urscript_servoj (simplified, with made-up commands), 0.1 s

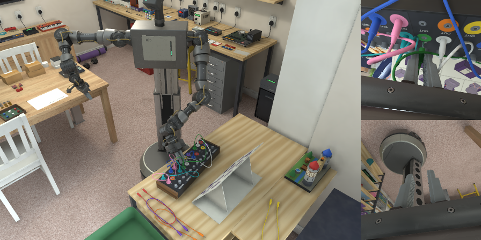R joints 15 93 -44 120 -71 5 -26, 218 -509 1034, -24 20 -95, -62 -79 -1, 24. L joints 41 8 -69 60 22 -79 81, 660 184 901, 53 46 -71, -67 74 -2, 10. Torso joints 924. Base. Camera 1806 289 2115, -78 -8 -62, -8 100 -2
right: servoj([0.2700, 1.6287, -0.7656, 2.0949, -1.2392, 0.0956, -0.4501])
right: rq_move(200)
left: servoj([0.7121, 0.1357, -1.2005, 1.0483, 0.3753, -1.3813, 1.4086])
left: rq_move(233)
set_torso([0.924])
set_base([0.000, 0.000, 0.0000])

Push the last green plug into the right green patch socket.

left: servoj([0.7083, 0.1257, -1.1992, 1.0199, 0.3737, -1.3589, 1.4134])
left: rq_move(255)
set_base([0.000, 0.000, 0.0002])
